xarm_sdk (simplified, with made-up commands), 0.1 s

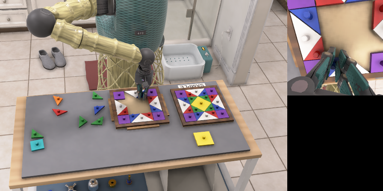R 509 -35 888, 1 0 -100, -39 -92 0, 12. Base. Camera 1800 -341 2124, -71 17 -68, 18 98 6
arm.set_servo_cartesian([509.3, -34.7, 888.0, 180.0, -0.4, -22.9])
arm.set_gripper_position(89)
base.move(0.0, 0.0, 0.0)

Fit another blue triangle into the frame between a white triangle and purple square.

arm.set_servo_cartesian([508.9, -35.0, 888.3, 180.0, -0.4, -22.9])
arm.set_gripper_position(166)
base.move(0.1, 0.0, 0.0)
